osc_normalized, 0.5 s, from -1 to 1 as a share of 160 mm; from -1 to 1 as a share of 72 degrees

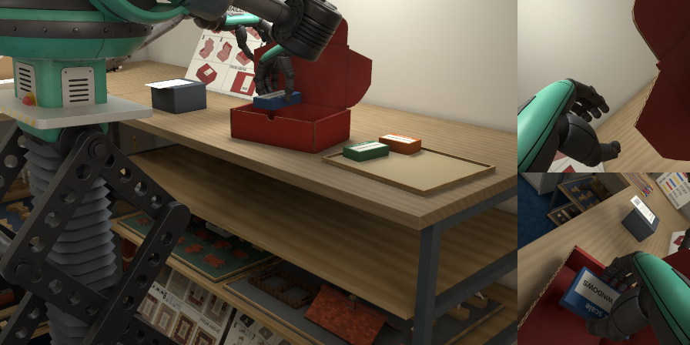R 514 58 920, 0 -1 -100, -20 98 -1, 53, tips 15 13 124, 21 81 125, 4 80 125, -13 80 121, -27 77 109. L 628 228 993, 48 -15 -86, -83 25 -51, 43, tips 15 -18 125, 21 -76 125, 4 -76 125, -13 -77 122, -28 -79 109. Base. Camera -433 -971 1205, 62 71 -32, 75 -66 -1

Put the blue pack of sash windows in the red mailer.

[0.008, 0.005, -0.373, 0.000, 0.000, 0.000, 0.21, 0.000, 0.000, 0.000, 0.000, 0.000, 0.000, 0.000, 0.000, 0.000, 0.000, 0.000, 0.000, 0.000, 0.000, 0.000, 0.000, 0.000, 0.000, 0.000, 0.000, 0.000, 0.10, 0.000, 0.000, 0.000, 0.000, 0.000, 0.000, 0.000, 0.000, 0.000, 0.000, 0.000, 0.000, 0.000, 0.000, 0.000, 0.000, 0.000, 0.000]
